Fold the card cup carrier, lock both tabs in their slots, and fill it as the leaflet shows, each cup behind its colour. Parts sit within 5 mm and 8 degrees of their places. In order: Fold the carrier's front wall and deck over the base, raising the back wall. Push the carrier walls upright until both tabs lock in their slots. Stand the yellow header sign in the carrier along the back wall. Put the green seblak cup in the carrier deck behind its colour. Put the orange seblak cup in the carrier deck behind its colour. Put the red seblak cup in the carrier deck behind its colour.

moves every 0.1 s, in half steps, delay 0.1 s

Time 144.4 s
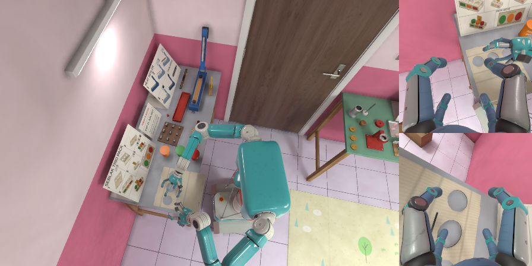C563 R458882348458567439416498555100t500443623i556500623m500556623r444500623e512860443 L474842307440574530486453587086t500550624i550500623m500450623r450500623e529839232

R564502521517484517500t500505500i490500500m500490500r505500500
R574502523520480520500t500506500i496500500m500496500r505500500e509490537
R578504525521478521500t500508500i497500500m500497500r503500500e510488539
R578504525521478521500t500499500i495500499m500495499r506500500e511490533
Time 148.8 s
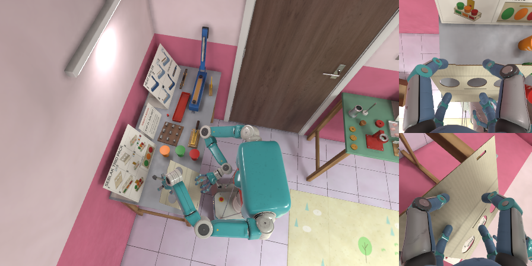C563 R504894359415531458467406498076t500456623i544500623m500545623r455500623e521876448 L456848348470595509448476582080t500547624i547500623m500453623r453500623e508825287

L491540505499500496500t500496500i495500500m500505500r505500500
L483532505t500496500i495500500m500505500r505500500
Rt500497501 L483522505t500495500i495500500m500505500r505500500
L490512504t500495500i495500500m500505500r505500500
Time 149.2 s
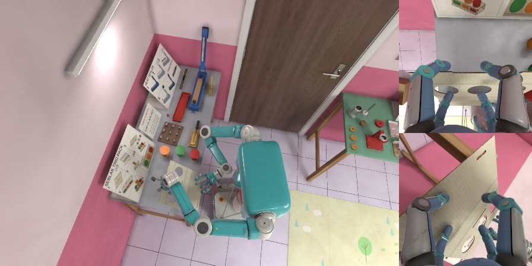C563 R504894359415531458467406499076t500456623i544500623m500545623r455500623e521876448 L453858349475596507447480582070t500542624i541500623m500459623r459500623e508829289

Rr491500499 L497504500t500494500i495500500m500505500r505500500
L502502499t500494500i495500500m500505500r505500500
L504500499500500503500t500494500i495500500m500505500r505500500
Rr491500500 L504500499501500504500t500494500i495500500m500505500r505500500
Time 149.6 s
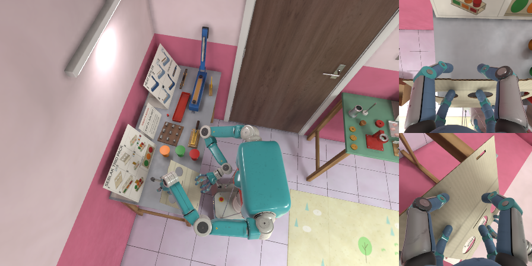C563 R504894359415531458467406498076t500455623i544500623m500545623r455500623e521876448 L453860349474596507447480583058t500535624i536500623m500464623r464500623e508830289

Rt500497500 L504500499t500494500i495500500m500505500r505500500
L506498500500500503500t500494500i495500500m500505500r505500500
L506498500500500503500t500494500i495500500m500505500r505500500
L504498499500500503500t500494500i495500500m500505500r505500500
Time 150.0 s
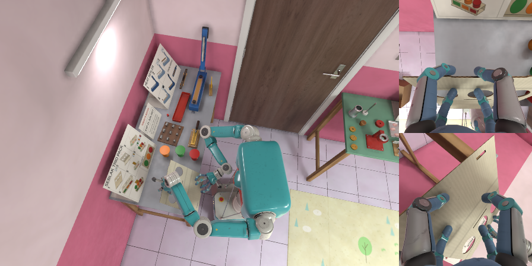C563 R504894359415531458467406498076t500455623i544500623m500545623r455500623e521876448 L454860349472596508448478582047t500529624i531500623m500469623r469500623e508831287

L504498499501500502500t500499499i497500500m500505500r505500500
Rr492500501 L507500499501500502500i500500499m500506500r506500500e501510492
L507500499500500503500m500506500r506500500e500512494
L507498499500500503500m500506500r506500500
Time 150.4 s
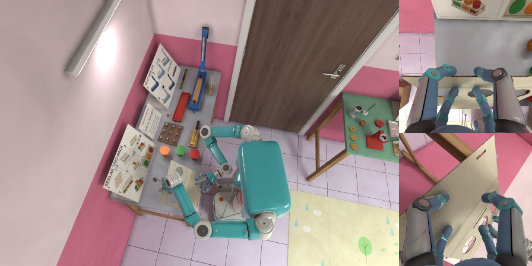C563 R504894359415531458467406499076t500455623i544500623m500545623r455500623e521876448 L455860348470595508448476582042t500529624i530500623m500473624r474500624e508832286

L508498501m500507499r507500499
L507500499501502502500t500499499i500500501m500507499r507500499
L507500499500502503500m500507499r507500499
Rr493500501 L508500501500500503500m500507499r507500499
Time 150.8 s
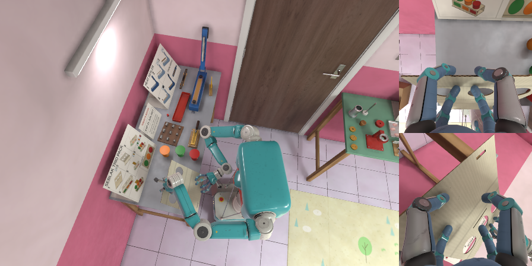C563 R504894359415531458467406499076t500455623i544500623m500545623r455500623e521876448 L456859348468594509449475582039t500530623i531500623m500477624r478500624e508833284

L508500501500500503500t500499499i499500499m500507499r506500499
L507500502501502504500t500499500m500506499r507500499
Rr493500500 L504502502501502504500t500499500m500507499
R490502504500500500500t500498500 L501504502501500504500t500499500r506500500
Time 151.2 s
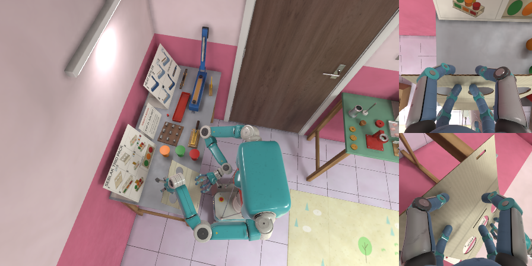C563 R504894359415531458467406499076t500455623i544500623m500545623r454500624e521876448 L457859348466593509449473582037t500532623i532500623m500481624r482500624e508833283

R490502504499500496500e494488505 L497512503500500506500i499500500m500507499r507500499
R487500503498502489500r494500500 L491522505499500508500m500508499r507500499
R486500505497502481500 L487530506499500508500m500507499r508500498
R486500505496500477500 L483538507501502510500m500508499r508500499
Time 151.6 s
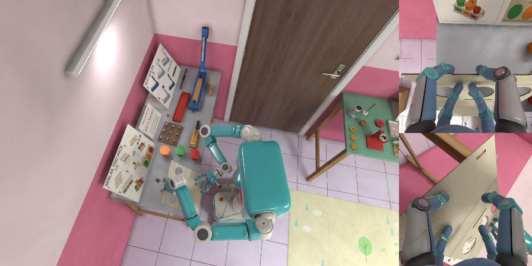C563 R504894359416534457462407500076t500455623i544500623m500545623r454500623e521874448 L456861348462592510450471581035t500533624i534500624m500484624r484500625e508835282

R486500505494500478500 L485542508502502511500t500498499r508500498
R486502505496502480500r495500500 L488542508502500514500m500509498r509500498
R486502505496502480500r496500500 L491542508502500517500i497500499m500509498r509500498
R486504505497502479500 L492544507502500520500t500498499i497500499m500510498r509500498
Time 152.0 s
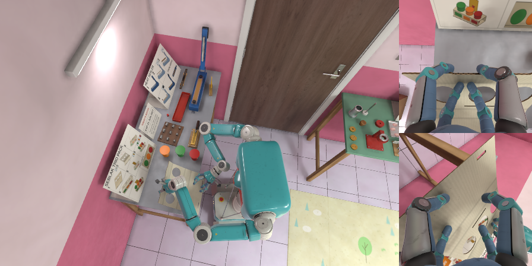C563 R502893359424548455445416504075t500456623i544500623m500545623r453500623e520871451 L451869349453588511453465581033t500534624i535500624m500487625r487500625e508839281

R487504503498502480500t500496501e495480512 L495544504503500521500r509500498
R487504503497502481500r497500500e496480511 L498540504504502523500t500490497i484500495m500515491r516500491
R487506503497502481500r498500500 L501538504504502526500t500480493i471500489m500526481r525500482
R487506503497502481500t500495501 L504538505504500526500t500473489i462500482m500532472r531500473
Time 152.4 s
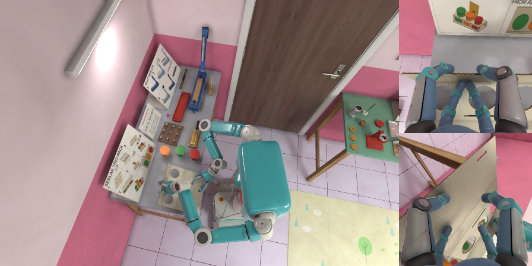C563 R501893359433558454432427506074t500457623i544500623m500545623r453500623e519867454 L449877349440579513459456580026t500533623i532500623m500493624r493500624e509846277

R487508503495502483500t500494501 L504534502504500526500i469500485r529500474
R488508505497502484500r499500500 L501530502504500526500t500482492i477501488
R490510504497500484500t500494501 L500526503504500529500t500488494
R491510502497500484500t500493500r499500500 L498522501504500529500i480500488
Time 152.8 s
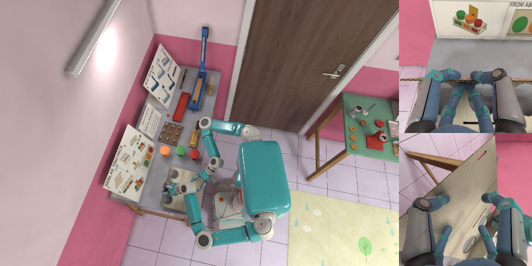C563 R500893360441565452423436509075t500457623i544500623m500545623r454500623e519865456 L450884350427567515467447578012t500520619i519500620m500495622r495500622e511853274

R491510502497502484500 L500516503505500527500e508522488
R493510501498500486500 L500512503504502526500e496484490
R494510502498500489500 L504510510504502523500e480424502
R497510503499500490500t500493500r498500501 L505508509506502522500e471376525
